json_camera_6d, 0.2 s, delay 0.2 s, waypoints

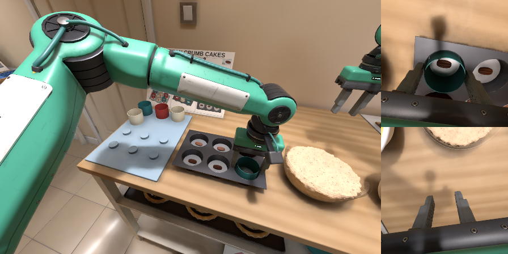R 471 -52 455, 0 79 62, -95 -18 24, 36. L 170 116 443, 0 79 62, -95 -19 23, 70. Base. Head -1 38. Camera 1255, 0 -79 -62
{"right": {"position": [0.471, -0.052, 0.455], "rotation": [-0.302, 0.591, -0.748, -0.953, -0.184, 0.239], "gripper": 0.036}, "left": {"position": [0.170, 0.116, 0.443], "rotation": [-0.300, 0.586, -0.753, -0.954, -0.188, 0.234], "gripper": 0.070}, "base": [0.000, 0.000, 0.000], "head": [-0.021, 0.662]}

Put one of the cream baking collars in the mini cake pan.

{"right": {"position": [0.471, -0.051, 0.455], "rotation": [-0.302, 0.591, -0.748, -0.953, -0.184, 0.239], "gripper": 0.036}, "left": {"position": [0.167, 0.084, 0.425], "rotation": [-0.303, 0.586, -0.752, -0.953, -0.186, 0.239], "gripper": 0.070}, "base": [0.000, 0.000, 0.001], "head": [-0.022, 0.661]}
